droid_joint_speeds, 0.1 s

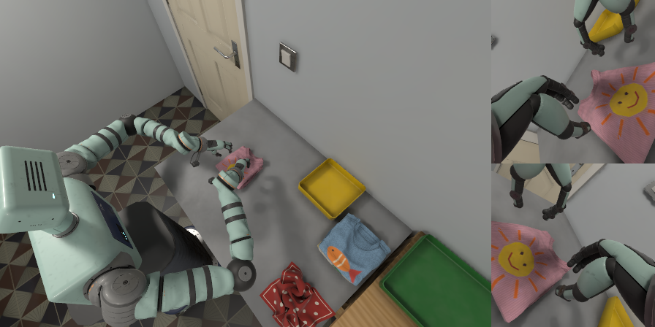R joints 62 41 -54 103 54 -73 63, 568 -52 105, 20 3 -98, 85 49 19, 35, tips 13 16 105, 18 63 105, 3 63 106. L joints 62 46 -58 108 49 -76 76, 561 79 103, 22 -3 -97, -91 36 -22, 34, tips 13 -16 104, 18 -63 105, 3 -63 106. Torso joints 233. Base. Camera 371 -455 983, 22 43 -88, 77 -63 -11

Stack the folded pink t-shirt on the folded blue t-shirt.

[-0.02, 0.09, 0.02, -0.19, 0.08, 0.58, -0.59, 0.56, 0.000, 0.000, 0.000, 0.000, 0.000, 0.000, 0.000, 0.000, 0.000, -0.03, 0.14, 0.02, -0.14, -0.03, 0.63, -0.52, 0.54, 0.000, 0.000, 0.000, 0.000, 0.000, 0.000, 0.000, 0.000, 0.000, 0.000, 0.000, 0.000, 0.00]
